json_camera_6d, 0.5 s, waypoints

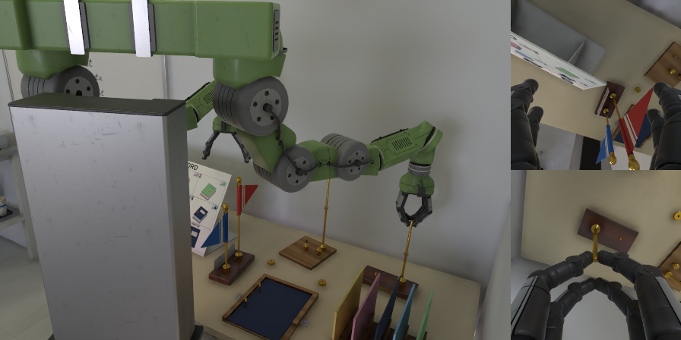R 459 146 1229, -2 93 36, -98 -9 17, 1, tips 18 -9 146, 18 8 146, -18 4 146, -18 -7 146. L -99 -48 1444, -2 93 36, 98 8 -15, 126, tips 18 74 147, 18 -74 147, -18 -74 147, -18 74 147. Base. Camera 815, 2 -93 -36
{"right": {"position": [0.459, 0.146, 1.229], "rotation": [-0.193, 0.351, -0.916, -0.981, -0.086, 0.174], "gripper": 0.001, "thumb": [0.018, -0.009, 0.146], "index": [0.018, 0.008, 0.146], "middle": [-0.018, 0.004, 0.146], "ring": [-0.018, -0.007, 0.146]}, "left": {"position": [-0.099, -0.048, 1.444], "rotation": [0.173, -0.354, 0.919, 0.985, 0.081, -0.154], "gripper": 0.126, "thumb": [0.018, 0.074, 0.147], "index": [0.018, -0.074, 0.147], "middle": [-0.018, -0.074, 0.147], "ring": [-0.018, 0.074, 0.147]}, "base": [0.000, 0.000, 0.000]}

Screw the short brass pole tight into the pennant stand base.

{"right": {"position": [0.470, 0.148, 1.224], "rotation": [-0.741, 0.232, -0.630, -0.671, -0.278, 0.687], "gripper": 0.000, "thumb": [0.018, 0.000, 0.142], "index": [0.018, -0.006, 0.139], "middle": [-0.018, -0.009, 0.139], "ring": [-0.018, 0.006, 0.139]}, "left": {"position": [-0.099, -0.048, 1.444], "rotation": [0.173, -0.355, 0.919, 0.985, 0.080, -0.154], "gripper": 0.126, "thumb": [0.018, 0.074, 0.147], "index": [0.018, -0.074, 0.147], "middle": [-0.018, -0.074, 0.147], "ring": [-0.018, 0.074, 0.147]}, "base": [0.000, 0.000, -0.001]}
